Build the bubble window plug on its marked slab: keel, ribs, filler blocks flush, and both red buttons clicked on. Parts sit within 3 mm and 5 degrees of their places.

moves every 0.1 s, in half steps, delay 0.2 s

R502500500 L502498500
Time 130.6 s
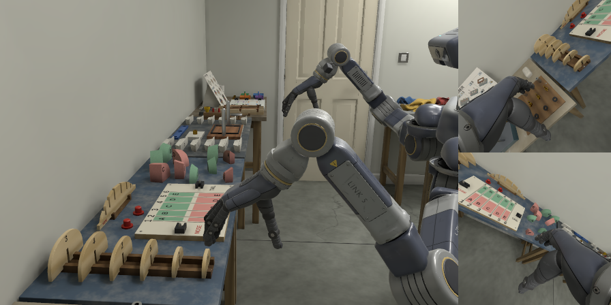C516 R564570617500600500404500527096t515488623i521606624m504606625r487607622l472604602e645570630 L507590420500600500596500473096t515512623i521394624m504394625r487393622l472396602e579596394

hold
Ri501500500r500489501l500498501
Ri502500500m501500500r500458494l502476507
Ri502500500m502500500r502437467l506446496
Rm502500500r503449447l507439468
Rr502477457l505461455
Rl501489465
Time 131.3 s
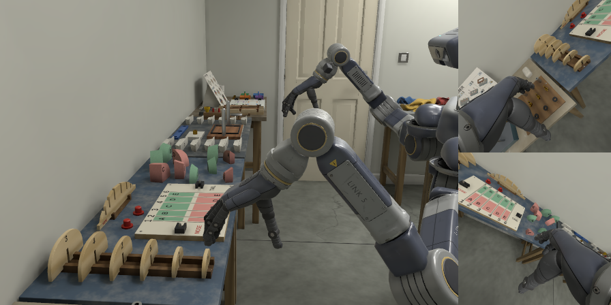C516 R564570617500600500404500527096t515488623i523605624m505606625r488550603l476563606e645570630 L507590420500600500596500473096t515512623i521394624m504394625r487393622l472396602e579596394

Rr500500496l500500486
Rt500501500i501498501m500499500r500501495l500501494
R493502497t500509501i500488501m500491500l501501496e486508500 L512498498500506500500
R480506489t500511501i500486501m500488500e471510498 L528496496500514500500e517500489
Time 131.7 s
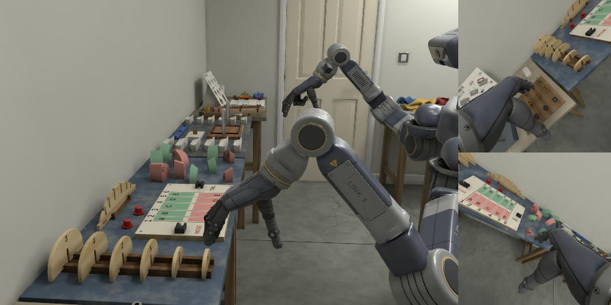C516 R564570617500600500404500527096t515488623i523606624m506606625r490540570l478538563e645570630 L507590420500600500596500473096t515512623i521394624m504394625r487393622l472396602e579596394

R454516477t500515501i500488500m500488500r500500499 L549494490500526500500e540494473
R426526467t500512500i500490499m500488500e432510491 L572490484500540500500e564482459
R406534458t500513500i500489500m500488500 L573490486500542500500e563478464
R397538453t500514500i500488500m500488500 L555492489502532500500e551478474
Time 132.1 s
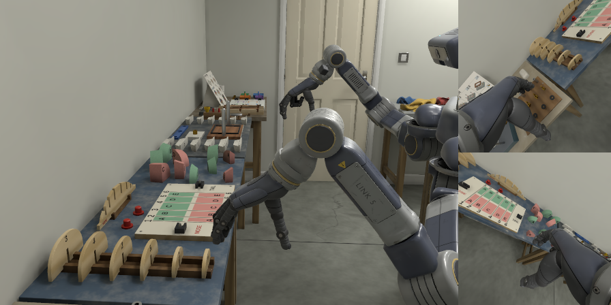C516 R557573613500600500404500527075t515502624i523590626m506593625r490540566l479539560e635572629 L515589419500600499591500459096t515512623i521394624m504394625r487393622l472396602e588594388

R395538454t500513500i500488500m500488500 L532496495502518500500e530486485
R395538454t500510500i500489500m500488500
R396538456t500507500i500495500m500495500
R396538456t500502500i500497500m500495500 L502498500
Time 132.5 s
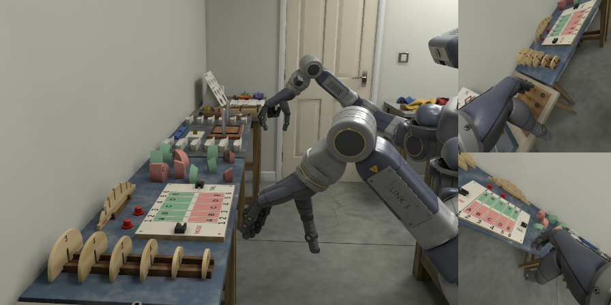C516 R531582602501600500404501527041t515519624i523574625m506576625r490540566l479539560e617572622 L525588417500600500581500442096t515512623i521394624m504394625r487393622l472396602e595591385

R395538454t500503500
R395538454t501511498i500493499m500493498r500500499l500500499e423500437
R398544455t500501500i500499500m500499500r500499500l500499500e429502432
R402550459r501500500e434510427
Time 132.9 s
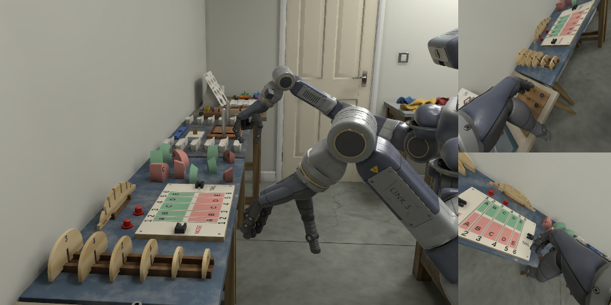C516 R510590593501600500404501527033t515523624i523571625m506571625r490540566l479539560e599573610 L524588417500600500581500442096t515512623i521394624m504394625r487393622l472396602e595591385

R422550468r500500501l500500501e450512437
R448540480t500498500
R474524492
R494508499
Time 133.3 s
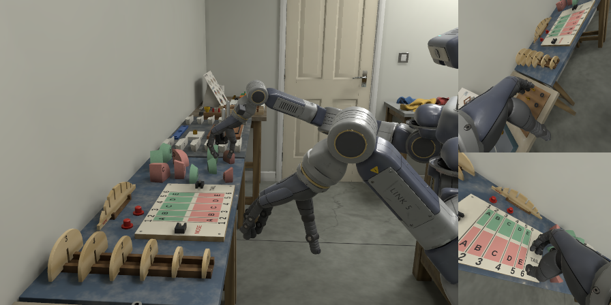C516 R491600585501600500404501527032t515523624i523570625m506571625r490540566l479539560e588575597 L524588416500600500581500442096t515512623i521394624m504394625r487393622l472396602e595591385

Rr500500499
hold
R502500502
hold
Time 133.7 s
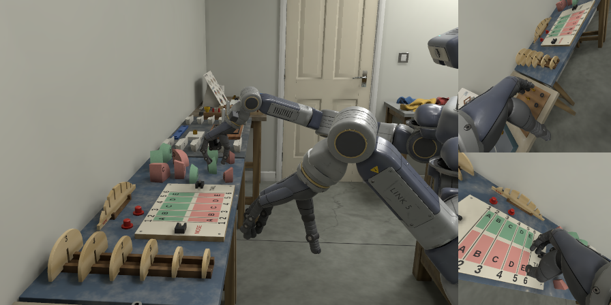C516 R489602584500600500404500527032t515523624i523570625m506571625r490540566l478539560e587575596 L525587417500600500581500442096t515512623i521394624m504394625r487393622l472396602e595591385

hold
R505498503 L505496503
hold
R504498501
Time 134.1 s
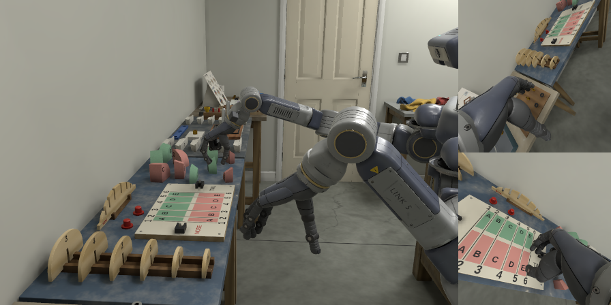C516 R489603584500600500404500527032t515523624i523570625m506571625r490540566l478539560e587575596 L524588416500600500581500442096t515512623i521394624m504394625r487393622l472396602e595591385

hold
hold
hold
R504492501 L504492501
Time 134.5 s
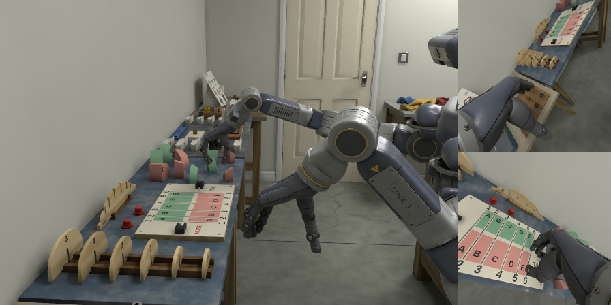C516 R489602584500600500404500527032t515523624i523570625m506571625r490540566l478539560e587575596 L525587417500600500581500442096t515512623i521394624m504394625r487393622l472396602e595591385

R504482501e498484498 L504482501e496484501
R502472502e498472498 L502472502e498472500
R502462502e498464498 L502464502e498462500
R504456501e497458496 L504456501e498456500
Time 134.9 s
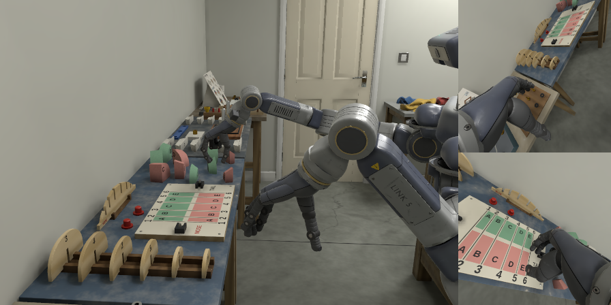C516 R489599584500600500404500527032t515523624i523570625m506571625r490540566l478539560e587572596 L525584417500600500581500442096t515512623i521394624m504394625r487393622l472396602e595588385

R504448501e497454494 L504446501e494450501
R502448502e497456494 L502448502e492452501
R502452502e497456494 L502452502e494454503
R504458501e498456498 L502456502e496456501
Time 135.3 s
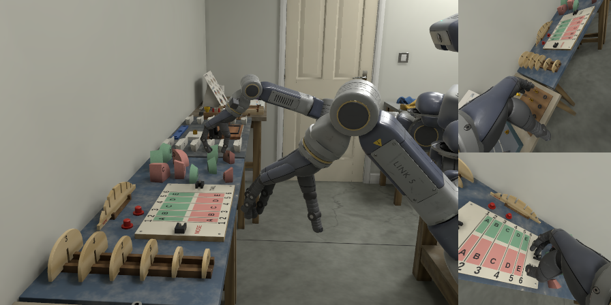C516 R489590584500600500404500527032t515523624i523570625m506571625r490540566l478539560e587562596 L525574417500600500581500442096t515512623i521394624m504394625r487393622l472396602e595578385

R504462501e500460498 L502460502e498460500
R502466502e497468496 L504466501e498466500
R502462502e497466496 L504462501e496464503
R504458499e497460496 L502456502e496458503
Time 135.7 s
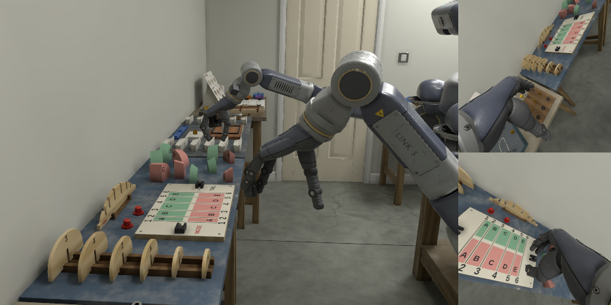C516 R489581584500600500404500527032t515523624i523570625m506571625r490540566l478539560e587554596 L525566417500600500581500442096t515512623i521394624m504394625r487393622l472396602e595569385

R504456501e498456498 L502454502e496456501
R504456501e498458498 L504456501e498456500
R502456502e497458496 L504456501e498456500
R502456502e497456496 L502454502e496456501
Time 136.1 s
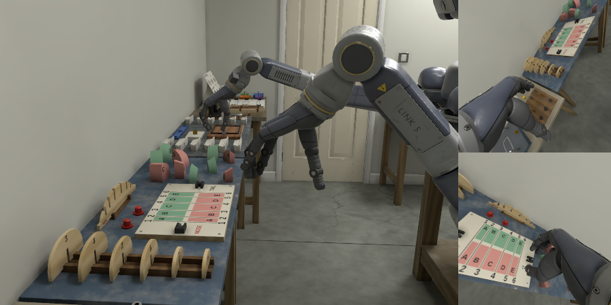C516 R489572584500600500404500527032t515523624i523570625m506571625r490540566l478539560e587544596 L525556417500600500581500442096t515512623i521394624m504394625r487393622l472396602e595560385

R504458501e497458496 L502456502e496458501
R504462501e497464496 L502462502e496462501
R504466501e498468498 L504468501e498468500
R502462502e498462498 L504462501e498462500
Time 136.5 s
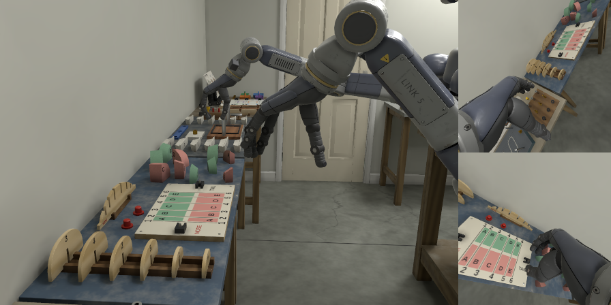C516 R489562584500600500404500527032t515523624i523570625m506571625r490540566l478539560e587535596 L525547417500600500581500442096t515512623i521394624m504394625r487393622l472396602e595551385

R502458502e497458496 L502456502e496456501
R504456501e497458496 L502456502e496456501
R504462501e498462498 L504462501e498462500
R504472501e500468500 L504470501e500468502
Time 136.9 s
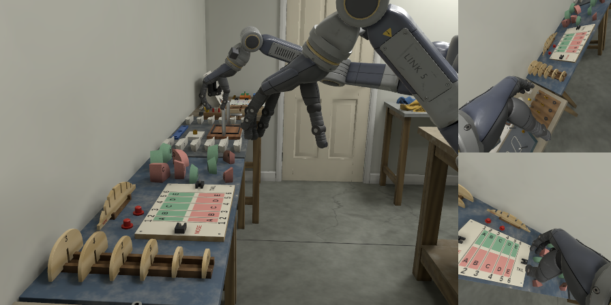C516 R489554584500600500404500527032t515523624i523570625m506571625r490540566l478539560e587527596 L525539417500600500581500442096t515512623i521394624m504394625r487393622l472396602e595542385

R505484503e500480500 L502482502e496480503
Le498492500
hold
R502496500
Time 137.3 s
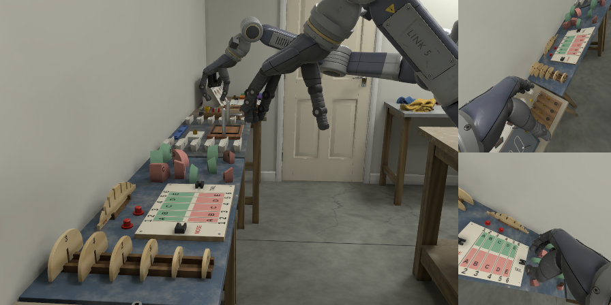C516 R489549584500600500404500527032t515523624i523570625m506571625r490540566l478539560e587522596 L525534417500600500581500442096t515512623i521394624m504394625r487393622l472396602e595538385

hold
R504496501
hold
B505499502
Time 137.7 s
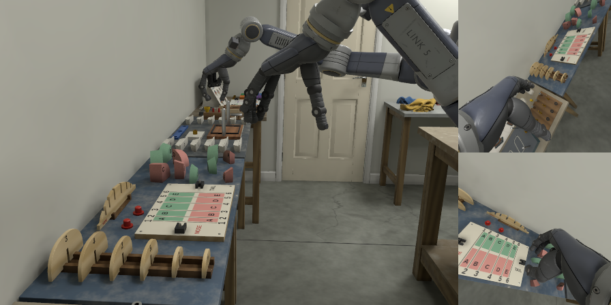C516 R489549584500600500404500527032t515523624i523570625m506571625r490540566l478539560e587522596 L525534416500600500581500442096t515512623i521394624m504394625r487393622l472396602e595538384

B512498504
B520498507
B527497510
B534496513
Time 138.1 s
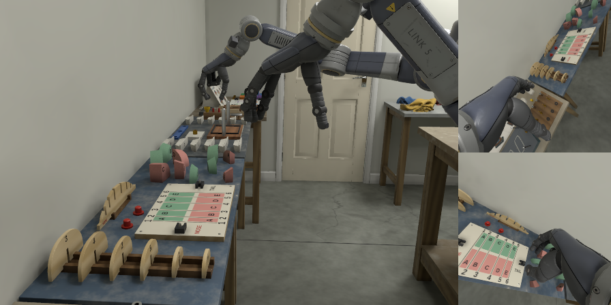C516 R486548584500600500404500526032t515523624i523570625m506571625r490540566l478539560e581522597 L523533416500600500582501442096t515512623i521394624m504394625r487393622l472396602e592538386

B540495515
B545495516
B548494517
B551494519
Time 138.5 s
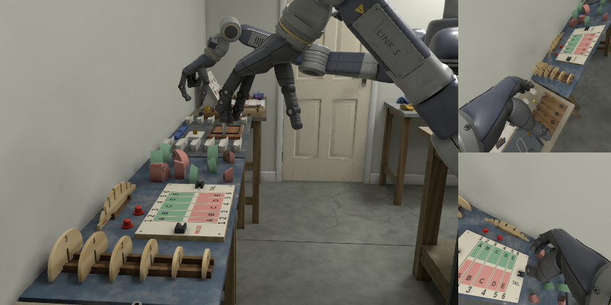C516 R467549583500600500403500522032t515523624i523570625m506571625r490540566l478539560e561522600 L511534417500600500584500446096t515512623i521394624m504394625r487393622l472396602e581538389

B552494520
B552494519
L504498501 B551494518
B549495518
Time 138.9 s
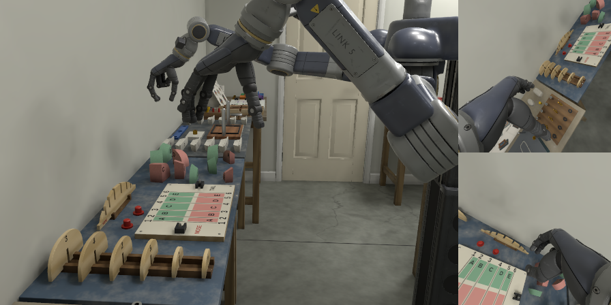C516 R438549580500600500401500516032t515523624i523570625m506571625r490540566l478539560e534522603 L493534418500600500587500451096t515512623i521394624m504394625r487393622l472396602e567538394

B545495517
B540495515
B534496513
B528497510
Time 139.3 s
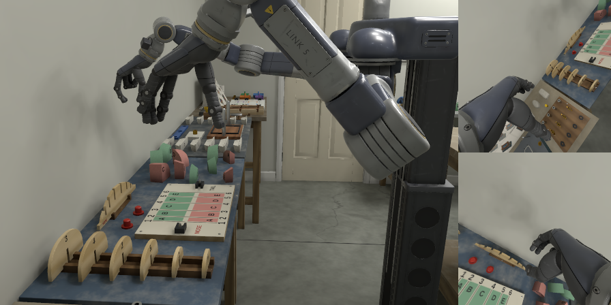C516 R415549576500600500401500511032t515523624i523570625m506571625r490540566l478539560e511522604 L478534417500600500590500456096t515512623i521394624m504394625r487393622l472396602e554538397

B521497507
B514498505
hold
hold
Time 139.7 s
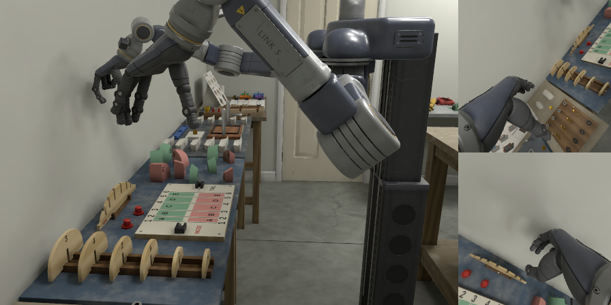C516 R404549574500600500400500508032t515523624i523570625m506571625r490540566l478539560e499522605 L471534416500600500591500458096t515512623i521394624m504394625r487393622l472396602e548538398

hold
hold
hold
hold
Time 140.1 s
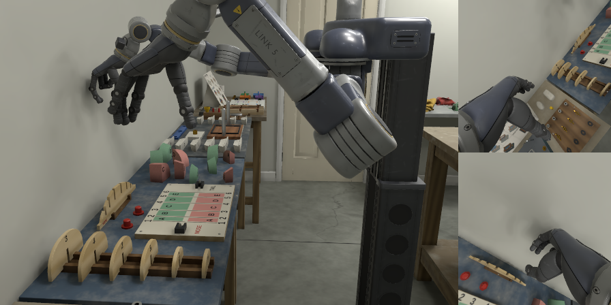C516 R405548574500600500400500508032t515523624i523570625m506571625r490540566l478539560e499522605 L473533416500600500591500458096t515512623i521394624m504394625r487393622l472396602e548538398

R501512504
R505524503
R507548503
R507572503
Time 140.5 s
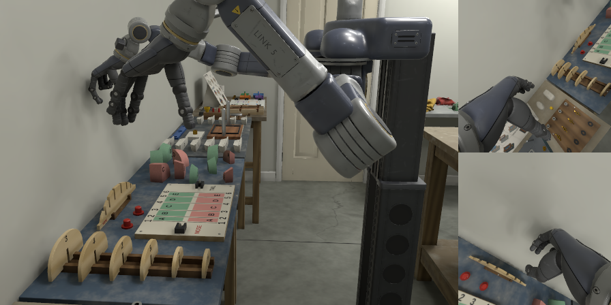C516 R404551574500600500400500508032t515523624i523570625m506571625r490540566l478539560e499524605 L471534416500600500591500458096t515512623i521394624m504394625r487393622l472396602e547538398

R505590505
R503600506e508552511
R503604504e507548507
R504608501e509552503
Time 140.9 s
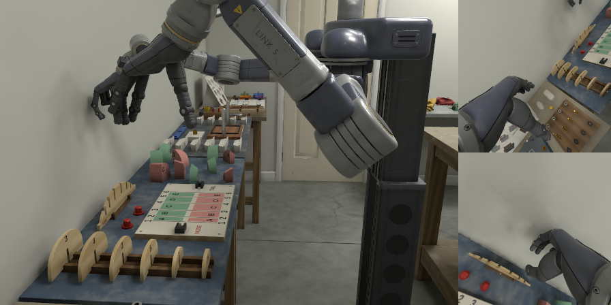C516 R405567574500600500400500508032t515523624i523570625m506571625r490540566l478539560e500534608 L472534416500600500591500458096t515512623i521394624m504394625r487393622l472396602e547537398

R505618505e510560496
R505624505e511562490
R505622503e508556485
R505610503e507548481
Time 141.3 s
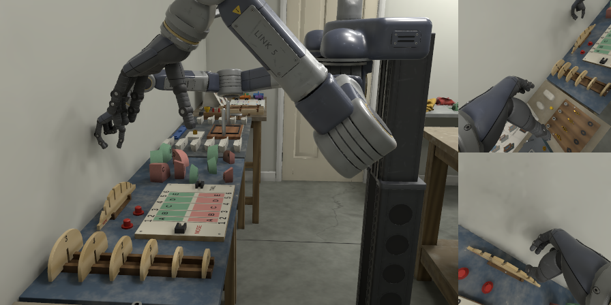C516 R405593575500600500400500508032t515523624i523570625m506571625r490540566l478539560e503547608 L472534416500600500591500458096t515512623i521394624m504394625r487393622l472396602e547537398

R503576504
R502540502 L504498501
R504516501
hold
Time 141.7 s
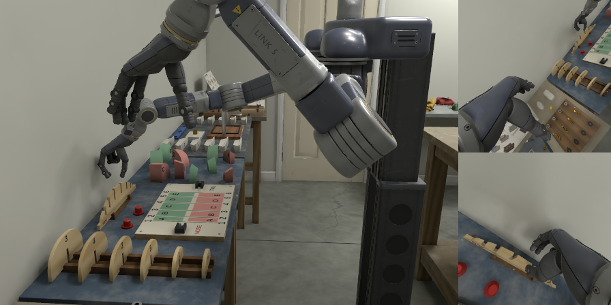C516 R405613575500600500400500508032t515523624i523570625m506571625r490540566l478539560e504554605 L472534416500600500591500458096t515512623i521394624m504394625r487393622l472396602e547538398

hold
hold
hold
hold
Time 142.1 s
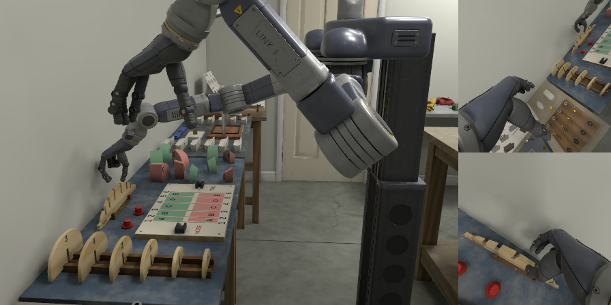C516 R405615575500600500400500508032t515523624i523570625m506571625r490540566l478539560e504555605 L472534416500600500591500458096t515512623i521394624m504394625r487393622l472396602e547538398

hold
R504496501
hold
hold
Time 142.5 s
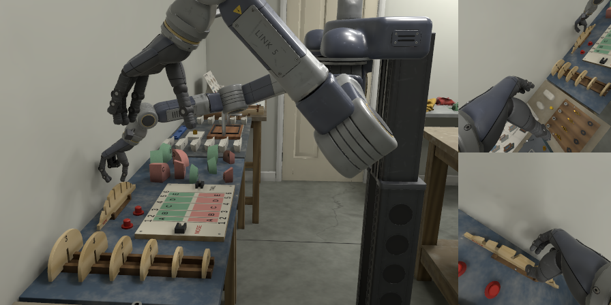C516 R405614575500600500400500508032t515523624i523570625m506571625r490540566l478539560e504555605 L472534416500600500591500458096t515512623i521394624m504394625r487393622l472396602e547538398

hold
R502508502
R500518502
R500534502
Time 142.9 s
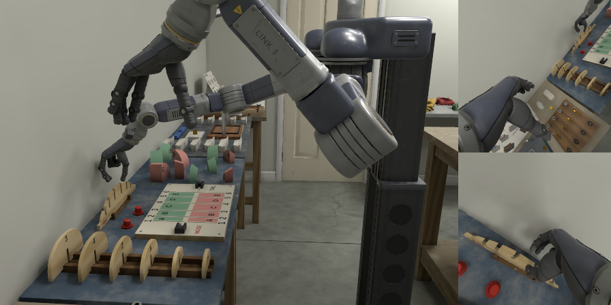C516 R405615575500600500400500508032t515523624i523570625m506571625r490540566l478539560e504555605 L472534416500600500591500458096t515512623i521394624m504394625r487393622l472396602e547538398

R500542502
R500536502
R502524502
R502510502
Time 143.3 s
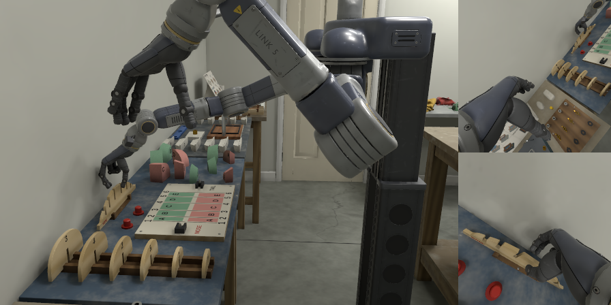C516 R405622575500600500400500508032t515523624i523570625m506571625r490540566l478539560e504558602 L472534416500600500591500458096t515512623i521394624m504394625r487393622l472396602e547538398

hold
R502498502
hold
Rt500503500i500496500m500496500
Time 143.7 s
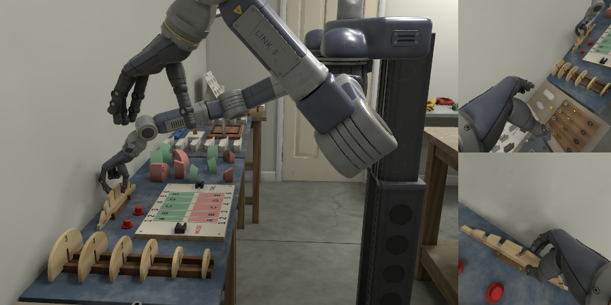C516 R405625575500600500400500508032t515523624i523570625m506571625r490540566l478539560e504558601 L472534416500600500591500458096t515512623i521394624m504394625r487393622l472396602e547538398

Rt500504500i500495500m500495500
Rt500504500i500495500m500495500
Rt500504500i500495500m500495500
Rt500503500i500495500m500495500
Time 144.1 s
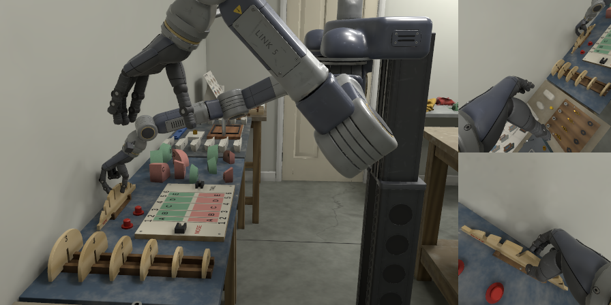C516 R405625575500600500400500508025t515526624i523566625m506567625r490540566l478539560e504558601 L472534416500600500591500458096t515512623i521394624m504394625r487393622l472396602e547538398

Rt500503500i500495500m500495500
Rt500504500i500495500m500495500
Ri500495500m500495500
Rt500504500i500495500m500495500
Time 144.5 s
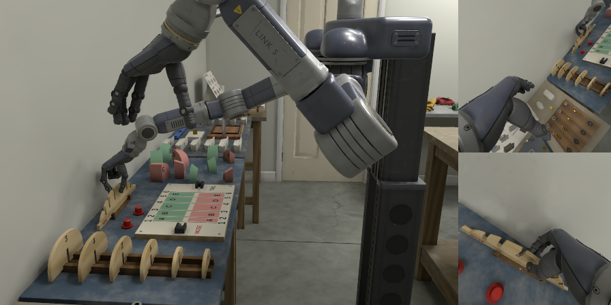C516 R405625575500600500400500508016t515530624i523560626m506561626r490540566l478539560e504558601 L472534416500600500591500458096t515512623i521394624m504394625r487393622l472396602e547538398

Rt500504500i500494500m500495500
Rt500504500i500494500m500495500
Rt500501499i500498499m500499499
Rt500508498i499496498m500497498r500500499l500500499
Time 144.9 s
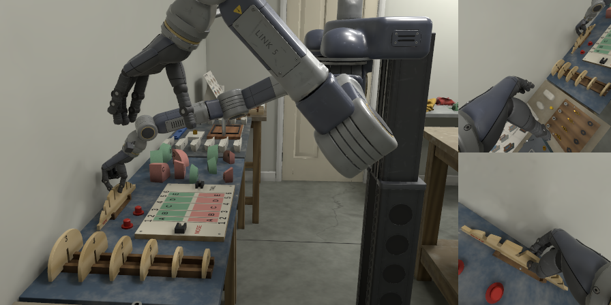C516 R405625575500600500400500508007t515533625i524555626m506555626r490540566l478539560e504558601 L472534416500600500591500458096t515512623i521394624m504394625r487393622l472396602e547538398

Rt501515495i498494497m500495497r500500497l501500497
Rt502518494i498492497m500493497
R504490501m499493496r500500497l501501497
R504478501t502517494i498491496m499492496r500500497l501500497
